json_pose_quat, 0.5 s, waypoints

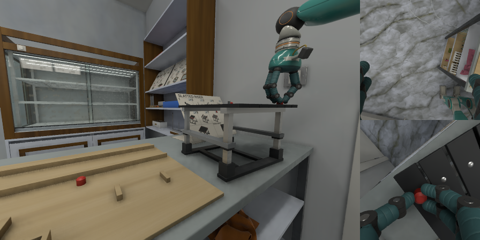R 225 -602 214, 4 1 -100, 73 69 4, 8, tips 0 -15 145, 12 9 146, -12 10 146. L 510 464 355, 26 0 -97, -1 -100 0, 126, tips 0 75 145, 12 -74 147, -12 -74 147. Base. Head -46 6. Camera 168 -66 185, 69 -71 -10, -72 -70 0
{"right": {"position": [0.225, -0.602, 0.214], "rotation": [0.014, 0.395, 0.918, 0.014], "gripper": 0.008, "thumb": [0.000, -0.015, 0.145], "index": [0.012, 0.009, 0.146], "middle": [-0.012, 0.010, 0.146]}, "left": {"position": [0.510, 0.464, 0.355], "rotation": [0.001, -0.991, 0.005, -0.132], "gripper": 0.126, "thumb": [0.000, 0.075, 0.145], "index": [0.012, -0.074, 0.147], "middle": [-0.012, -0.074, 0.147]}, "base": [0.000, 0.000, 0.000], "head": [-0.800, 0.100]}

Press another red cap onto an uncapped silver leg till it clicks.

{"right": {"position": [0.225, -0.602, 0.205], "gripper": 0.000, "thumb": [0.000, 0.003, 0.137], "index": [0.012, -0.002, 0.141], "middle": [-0.012, -0.006, 0.139]}, "head": [-0.800, 0.102]}
